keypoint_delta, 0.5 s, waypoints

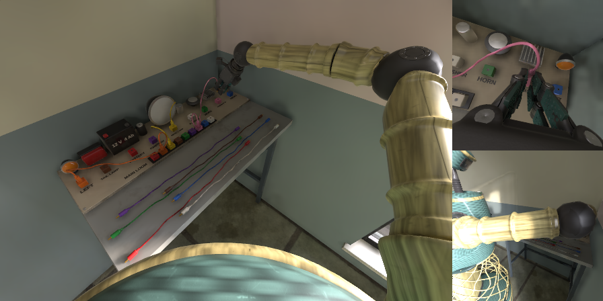R -27 464 840, -42 82 38, 66 -1 75, 11. Base. Camera 567, 0 73 68, 100 0 0

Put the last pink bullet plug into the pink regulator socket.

R501537497510498515495497499 B500500500
